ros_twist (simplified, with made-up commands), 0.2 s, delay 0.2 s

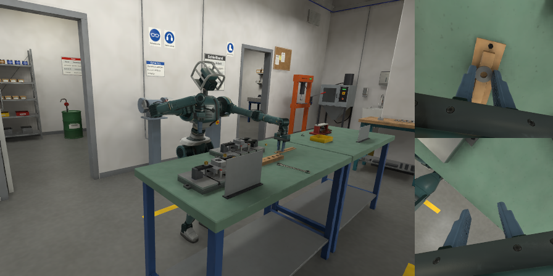R 318 -358 195, 0 0 -100, 79 -61 0, 44. L 625 210 23, -1 0 -100, -99 12 1, 26. Base. Camera 1372 -1460 502, -65 73 -23, 74 67 3

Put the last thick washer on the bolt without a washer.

right_twist: {linear: {x: 0.000, y: 0.000, z: 0.000}, angular: {x: 0.00, y: 0.00, z: 0.00}}
right_gripper: {position: 0.044}
left_twist: {linear: {x: -0.005, y: -0.009, z: 0.170}, angular: {x: 0.01, y: 0.01, z: -0.03}}
left_gripper: {position: 0.001}
cmd_vel: {linear: {x: 0.000, y: 0.000}, angular: {z: 0.00}}
